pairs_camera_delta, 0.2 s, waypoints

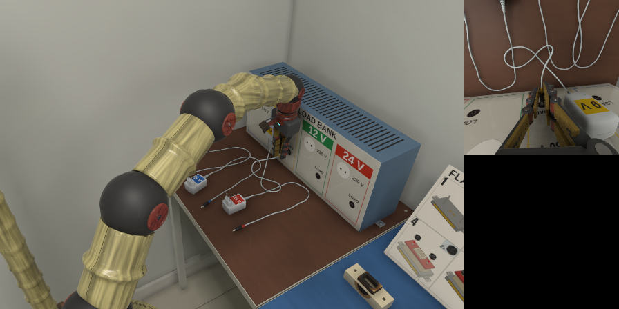R 169 -7 1306, 1 66 75, -53 -63 56, 10. Base. Camera 883, 1 -79 -62

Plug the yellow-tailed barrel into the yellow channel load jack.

position x=+6 y=-5 z=+0 rotation rx=+1.4 ry=+1.8 rz=-2.2 grip=-10 | base forward=+0 left=+0 turn_left=+0.0
